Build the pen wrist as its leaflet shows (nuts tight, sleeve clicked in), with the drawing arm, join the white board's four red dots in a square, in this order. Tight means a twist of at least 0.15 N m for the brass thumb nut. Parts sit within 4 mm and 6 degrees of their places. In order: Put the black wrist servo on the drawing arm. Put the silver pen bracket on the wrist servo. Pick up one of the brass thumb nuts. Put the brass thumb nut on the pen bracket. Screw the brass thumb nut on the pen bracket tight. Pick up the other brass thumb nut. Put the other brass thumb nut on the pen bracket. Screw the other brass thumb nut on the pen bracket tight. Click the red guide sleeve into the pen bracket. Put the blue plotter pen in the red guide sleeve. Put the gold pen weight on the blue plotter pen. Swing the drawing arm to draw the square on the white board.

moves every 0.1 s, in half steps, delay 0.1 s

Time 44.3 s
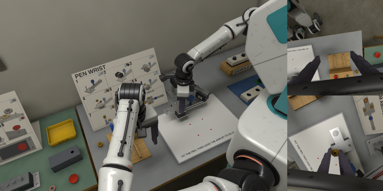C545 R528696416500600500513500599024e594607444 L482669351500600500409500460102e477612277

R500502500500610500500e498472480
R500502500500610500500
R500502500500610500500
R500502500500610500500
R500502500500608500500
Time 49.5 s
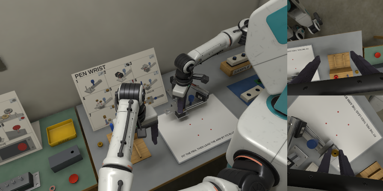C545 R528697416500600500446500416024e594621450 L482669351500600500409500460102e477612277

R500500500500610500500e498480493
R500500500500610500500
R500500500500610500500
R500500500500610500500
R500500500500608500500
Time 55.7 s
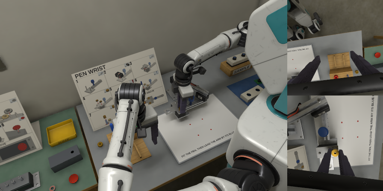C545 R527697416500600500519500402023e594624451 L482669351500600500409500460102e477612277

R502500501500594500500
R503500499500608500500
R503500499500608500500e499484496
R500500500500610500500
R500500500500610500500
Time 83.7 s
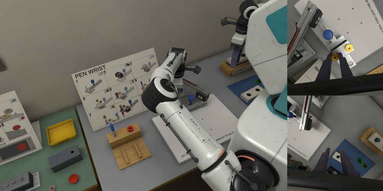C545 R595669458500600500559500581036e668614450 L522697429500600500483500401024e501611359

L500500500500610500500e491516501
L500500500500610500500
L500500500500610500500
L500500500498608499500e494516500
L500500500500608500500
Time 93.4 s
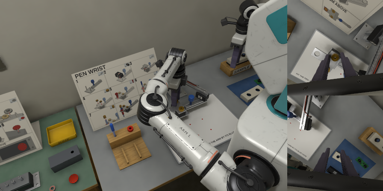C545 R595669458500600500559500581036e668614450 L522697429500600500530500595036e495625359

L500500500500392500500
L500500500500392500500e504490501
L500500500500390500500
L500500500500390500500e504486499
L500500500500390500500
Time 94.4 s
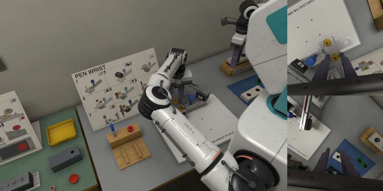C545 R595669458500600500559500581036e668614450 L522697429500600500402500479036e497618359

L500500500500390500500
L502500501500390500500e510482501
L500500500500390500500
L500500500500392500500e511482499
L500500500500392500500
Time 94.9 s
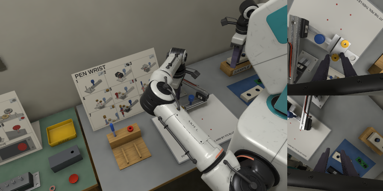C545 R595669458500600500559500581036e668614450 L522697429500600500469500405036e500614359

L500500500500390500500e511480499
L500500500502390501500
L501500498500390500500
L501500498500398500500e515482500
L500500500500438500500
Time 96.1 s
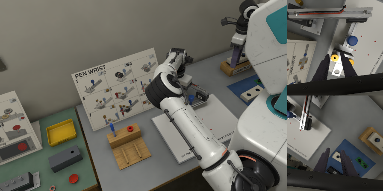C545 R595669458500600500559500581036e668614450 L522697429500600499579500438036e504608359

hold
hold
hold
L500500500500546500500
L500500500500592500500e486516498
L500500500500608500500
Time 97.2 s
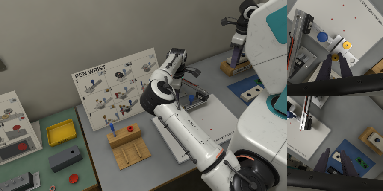C545 R595669458500600500559500581036e668614450 L522697429500600500473500404023e500613359

L499500502500608500500e494514500
L499500502500610500500
L498500499500610500500
L500500500500610500500e496510501
L500500500500610500500
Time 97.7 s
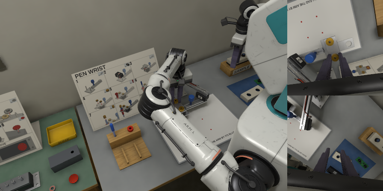C545 R595669458500600500559500581036e668614450 L522697429500600500401500485023e497618359

L500500500500610500500
L500500500500610500500e496512501
L500500500500608500500
L500500500500608500500
L500500500500610500500e497510501
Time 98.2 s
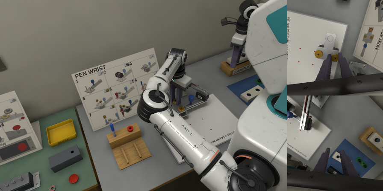C545 R595669458500600500559500581036e668614450 L522697429500600500437500577023e496622359

L500500500500610500500
L500500500500610500500
L500500500500610500500e498508499
L500500500500610500500
L500500500500610500500
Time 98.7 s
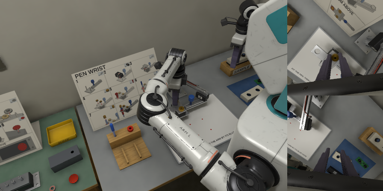C545 R595669458500600500559500581036e668614450 L522697429500600500535500594023e495625359

L500500500500610500500e498506499
L500500500500610500500
L500500500500606500513
L500500500500584500500
L500500500500556500500e500500500
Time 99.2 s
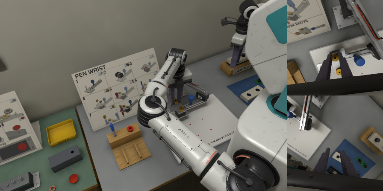C545 R595669458500600500559500581036e668614450 L522697429500600500596500528023e495628359

L500500500500510500500
L500500500500464500500
L501500498500426500500
L501500498500402500500e501490498
L500500500500392500500
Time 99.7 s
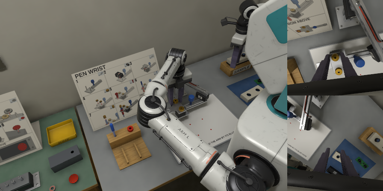C545 R595669458500600500559500581036e668614450 L522697429500600500591500542036e494628359

L499500502500390500500e504488501
L502500501500390500500
L500500500500390500500
L500500500500392500500e504488501
L498498499500392500500
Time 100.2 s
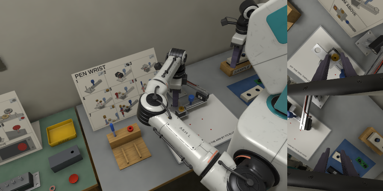C545 R595669458500600500559500581036e668614450 L522697429500600500519500598036e495625359

L500498500500390500500
L500500500500390500500e506488502
L500500500500390500500
L500500500500390500500e506486502
L500500500500390500500
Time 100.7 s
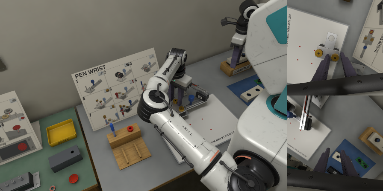C545 R595669458500600500559500581036e668614450 L522697429500600500419500558036e496622359

L500500500500392500500e506488502
L500500500500392500500
L500500500500390500500e508482500
L500500500500390500500
L501500498500390500500
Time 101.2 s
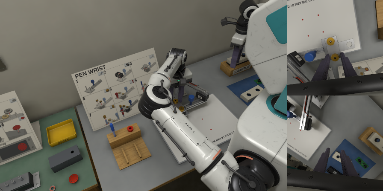C545 R595669458500600500559500581036e668614450 L522697429499600500409499459036e498618359

L501500498500390500500e508484500
L500500500500392500500
L500500500500392500500e509482499
L500500500500390500500
L500498500502390501500e511480499
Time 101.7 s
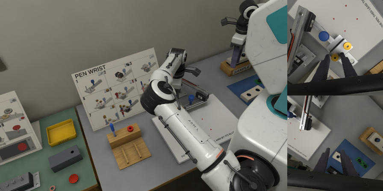C545 R595669458500600500559500581036e668614450 L522697429500600499479499402036e500614359

L502500501502390501500
L500500500500392500500e513480500
L500500500500398500500
L500500500500436500500
hold
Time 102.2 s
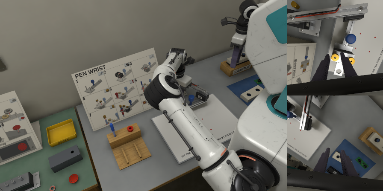C545 R595669458500600500559500581036e668614450 L522697429500600499576500435036e503609359

hold
L500500500500500500464
hold
L500500500
hold
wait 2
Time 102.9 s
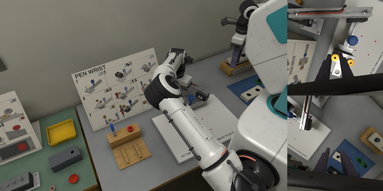C545 R595669458500600500559500581036e668614450 L522697429500600499579499438024e504609360

hold
hold
L500500500500546500500
L500498500500592500500e489512496
L500498500501606498500
L500498500501606498500e488516498
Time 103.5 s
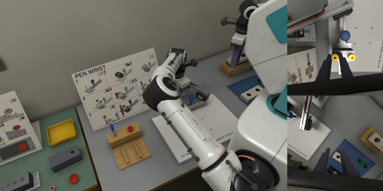C545 R595669459500600500559500581036e668614450 L522697429500600500545500411024e502610359

L500498500500606500500
L500498500500608500500
L500498500500608500500e490516499
L500498500500606500500
L500498500500606500500e494512500
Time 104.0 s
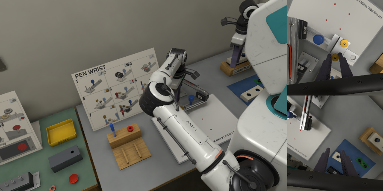C545 R594669459500600500559500581036e668614450 L522697429500600500447500415024e499615359

L500498500498608499500
L500500500498608499500
L500500500500606500500e494512500
L500500500500606500500
L500500500500604500512e496508499
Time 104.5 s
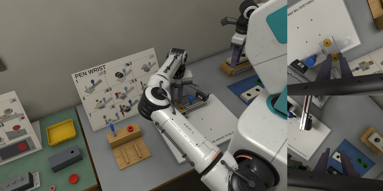C545 R595669459500600500559500581036e668614450 L522697429500600500400500500024e497619359

L500500500500586500500
L500498500500556500500
L498498499500510500500
L500500500500464500500
L500502500500426500500e504492501
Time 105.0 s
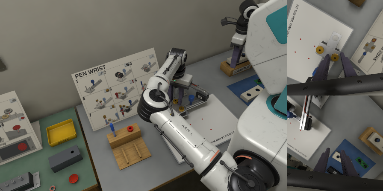C545 R595669458500600500559500581036e668614450 L522697429500600500411500545036e496621359

L500502500500404500500
L500500500500394500500e506484500
L501500498500392500500
L500500500500394500500e508484500
L502500501500394500500
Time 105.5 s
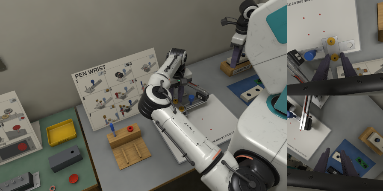C545 R595669458500600500559500581036e668614450 L522697429500600500411500455036e497618359

L502500501500392500500
L500498500500392500500e508484500
L498500499500392500500
L500500500502394501500e509480499
L500500500502394501500
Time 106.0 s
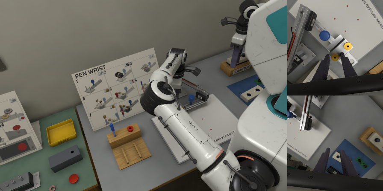C545 R595669458500600500559500581036e668614450 L522697429500600499492499400036e500614359

L502500501500394500500e513480500
L500500500500392500500
L500500500500400500500
L501500498501438498500
L500500500
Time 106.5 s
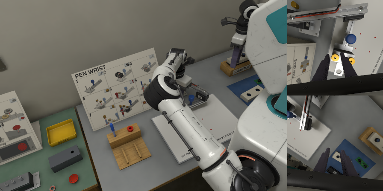C545 R595669458500600500559500581036e668614450 L522697429500600499576500435036e503610359

L500500500500498500500
L502500501500500500464
Le506492500
L500500500
hold
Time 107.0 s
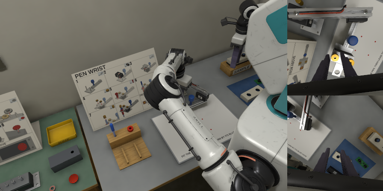C545 R595669458500600500559500581036e668614450 L522697429501600500579499438036e503609359

hold
hold
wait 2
L498500499500538500500
L498500499500576500500
L498500499500590500500
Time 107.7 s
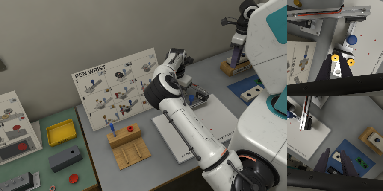C545 R595669458500600500559500581036e668614450 L522697429501600500576499435023e503609359

L498500499500590500500e492512500
L498500499500590500500
L498500499500590500500
L498500499500590500500
L500500500500588500500e496510501
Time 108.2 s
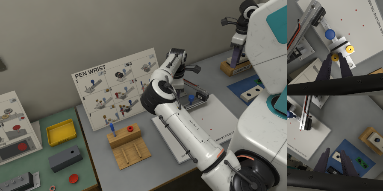C545 R595669459500600500559500581036e668614450 L522697429500600500493500400023e500614359

L500500500500578500500
L500500500500570500500
L500498500500566500500
L500498500500566500500
L500498500500566500500e498504499
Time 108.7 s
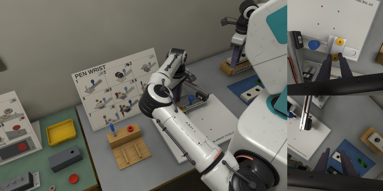C545 R595669458500600500559500581036e668614450 L522697429500600500429500430023e498617359

L500498500500566500500
L500498500500566500500
L500500500500566500500
L500500500500568500500e498504499
L501500498500566500500
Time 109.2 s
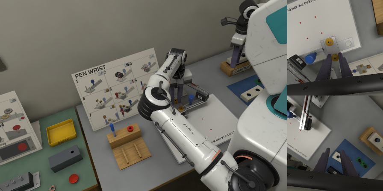C545 R595669459500600500559500581036e668614450 L522697429500600500403500478024e497620359

L502500501500550500500
L502500501500532500500
L504500501500524500500
L503500499500522500500
L504500499500524500500
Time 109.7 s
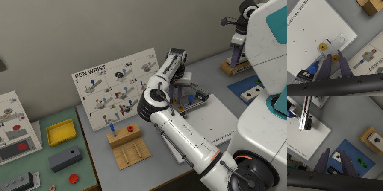C545 R594669458500600500559500581036e668614450 L521697429500600500403499525024e496621359

L504500499500526500500
L504500499498542499500
L504500499499556497500e498504499
L506500500501548498500
L504500499500534500500
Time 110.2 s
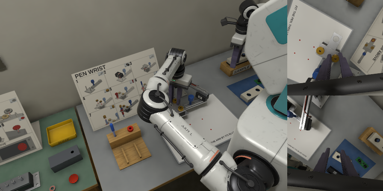C545 R594669459500600500559500581036e668614450 L521697429500600500416500555024e496622359

L504500499500526500500
L504500499500522500500
L505500497499522497500
L505500497499522497500
L505500497500514500500
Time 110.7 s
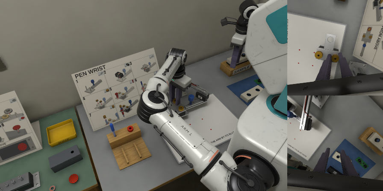C545 R595669458500600500559500581036e668614450 L521697429499600501431499572024e496623359

L500500500500494500500
hold
hold
hold
hold
L500500500500516500500
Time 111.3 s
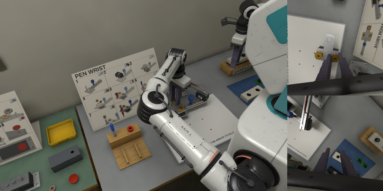C545 R595669458500600500559500581036e668614450 L521697429500600500434500575023e496623359

L501500498500536500500
L503500499500546500500
L505498497500544500500
L507498498500530500500
hold
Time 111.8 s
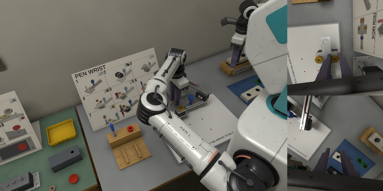C545 R594669459500600500559500581036e668614450 L521697429500600501453499588024e495624359

hold
L500500500500500500500
hold
hold
hold
L500500500500500500512
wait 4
